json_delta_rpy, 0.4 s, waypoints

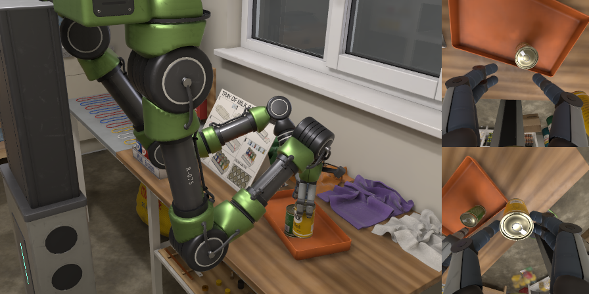R 485 -189 1002, 0 1 -100, -74 -67 0, 46, tips 0 -31 145, 12 31 146, -12 33 146. L 562 -31 956, 0 1 -100, -5 -100 -1, 58, tips 0 38 145, 12 -37 147, -12 -37 147. Base. Camera -280 -931 1638, 51 76 -41, 83 -55 1

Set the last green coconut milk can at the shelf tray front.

{"right": {"position": {"x": -13.4, "y": -25.7, "z": -0.1}, "rotation": {"roll": -0.7, "pitch": 0.0, "yaw": -10.0}, "grip": 0.25, "thumb": {"thumb_x": 0.0, "thumb_y": 16.3, "thumb_z": -3.9}, "index": {"index_x": 0.0, "index_y": -13.4, "index_z": -2.8}, "middle": {"middle_x": 0.0, "middle_y": -14.6, "middle_z": -3.1}}, "left": {"position": {"x": 16.7, "y": -24.5, "z": -3.6}, "rotation": {"roll": -0.4, "pitch": 0.2, "yaw": -1.3}, "thumb": {"thumb_x": 0.0, "thumb_y": 0.7, "thumb_z": 0.8}, "index": {"index_x": 0.0, "index_y": -0.7, "index_z": 0.0}, "middle": {"middle_x": 0.0, "middle_y": -0.3, "middle_z": 0.0}}, "base": {"forward": 0.0, "left": 0.1, "turn_left": 0.0}}
